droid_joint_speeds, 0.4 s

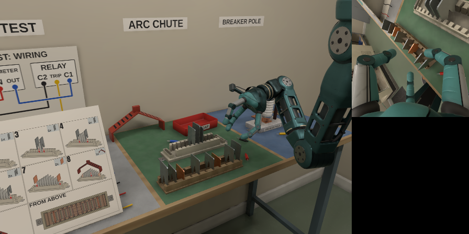R joints 42 5 126 99 -108 133, 375 5 998, 27 66 -71, -28 -65 -71, 71, tips 0 -44 153, 38 22 153, -38 22 152. Torso joints 666. Base. Camera 41 744 1361, 57 -73 -38, -79 -62 -1

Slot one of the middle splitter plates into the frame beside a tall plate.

[0.02, -0.18, -0.17, -0.11, -0.06, -0.36, 0.52, 0.000, 0.000, 0.000, 0.000, 0.000, 0.000, 0.000, 0.000, 0.000, 0.000, 0.000, 0.000, 0.000]
